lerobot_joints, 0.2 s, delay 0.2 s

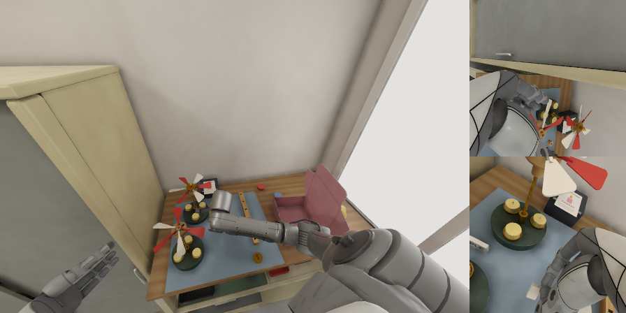R joints 19 34 -40 113 15 -89 77, 560 -211 939, -13 19 -97, 89 -40 -20, 0, tips 18 43 122, 21 58 125, 7 48 68, -11 46 60. L joints 5 30 0 144 -135 79 -37, 466 114 1212, 54 -84 -1, -45 -30 84, 104, tips 9 10 133, 25 -112 135, 6 -113 135, -11 -113 131. Torso joints 908. Base. Camera 129 -48 1626, 69 -45 -56, -55 -84 0
{"right_j1.pos": 18.5, "right_j2.pos": 33.9, "right_j3.pos": -40.1, "right_j4.pos": 112.8, "right_j5.pos": 15.4, "right_j6.pos": -88.7, "right_j7.pos": 77.0, "right_grip.pos": 0, "right_thumb_x.pos": 18.4, "right_thumb_y.pos": 42.9, "right_thumb_z.pos": 121.8, "right_index_x.pos": 20.6, "right_index_y.pos": 57.7, "right_index_z.pos": 125.0, "right_middle_x.pos": 7.1, "right_middle_y.pos": 48.1, "right_middle_z.pos": 67.9, "right_ring_x.pos": -10.8, "right_ring_y.pos": 46.1, "right_ring_z.pos": 60.5, "left_j1.pos": 4.6, "left_j2.pos": 29.8, "left_j3.pos": -0.1, "left_j4.pos": 144.5, "left_j5.pos": -135.2, "left_j6.pos": 79.3, "left_j7.pos": -36.8, "left_grip.pos": 100, "left_thumb_x.pos": 8.8, "left_thumb_y.pos": 9.9, "left_thumb_z.pos": 133.1, "left_index_x.pos": 24.9, "left_index_y.pos": -112.5, "left_index_z.pos": 134.8, "left_middle_x.pos": 6.5, "left_middle_y.pos": -112.6, "left_middle_z.pos": 135.3, "left_ring_x.pos": -11.4, "left_ring_y.pos": -113.3, "left_ring_z.pos": 131.3, "t1.pos": 907.9, "forward.pos": 0.0, "left.pos": 0.0, "turn_left.pos": 0.0}

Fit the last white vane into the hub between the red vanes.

{"right_j1.pos": 24.3, "right_j2.pos": 34.9, "right_j3.pos": -45.1, "right_j4.pos": 118.1, "right_j5.pos": 13.5, "right_j6.pos": -89.3, "right_j7.pos": 69.0, "right_grip.pos": 0, "right_thumb_x.pos": 18.9, "right_thumb_y.pos": 49.8, "right_thumb_z.pos": 119.6, "right_index_x.pos": 21.5, "right_index_y.pos": 48.3, "right_index_z.pos": 119.5, "right_middle_x.pos": 7.1, "right_middle_y.pos": 48.2, "right_middle_z.pos": 67.8, "right_ring_x.pos": -10.8, "right_ring_y.pos": 45.8, "right_ring_z.pos": 60.3, "left_j1.pos": 4.6, "left_j2.pos": 29.8, "left_j3.pos": -0.1, "left_j4.pos": 144.5, "left_j5.pos": -135.2, "left_j6.pos": 79.3, "left_j7.pos": -36.8, "left_grip.pos": 100, "left_thumb_x.pos": 8.8, "left_thumb_y.pos": 9.9, "left_thumb_z.pos": 133.1, "left_index_x.pos": 24.9, "left_index_y.pos": -112.5, "left_index_z.pos": 134.8, "left_middle_x.pos": 6.5, "left_middle_y.pos": -112.5, "left_middle_z.pos": 135.3, "left_ring_x.pos": -11.4, "left_ring_y.pos": -113.3, "left_ring_z.pos": 131.3, "t1.pos": 908.0, "forward.pos": 0.0, "left.pos": 0.0, "turn_left.pos": 0.0}
